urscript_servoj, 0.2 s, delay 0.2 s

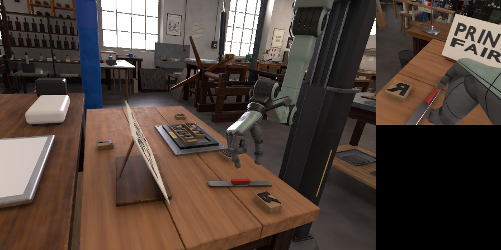R joints -35 3 119 0 -80 37, 485 335 74, -7 39 -92, 99 11 -3, 35, tips 19 19 148, 19 93 150, 8 52 89, -13 48 80. Torso joints 683. Base. Camera 860 877 403, -28 -90 -34, -96 27 8
servoj([-0.6159, 0.0501, 2.0729, -0.0019, -1.4004, 0.6472])
rq_move(179)
set_thumb([0.019, 0.019, 0.148])
set_index([0.019, 0.093, 0.150])
set_middle([0.008, 0.052, 0.089])
set_ring([-0.013, 0.048, 0.080])
set_torso([0.683])
set_base([0.000, 0.000, 0.0000])

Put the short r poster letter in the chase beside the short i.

servoj([-0.8073, 0.1581, 1.9304, -0.1268, -1.3722, 0.8176])
rq_move(177)
set_thumb([0.020, 0.019, 0.148])
set_base([0.000, 0.000, 0.0001])
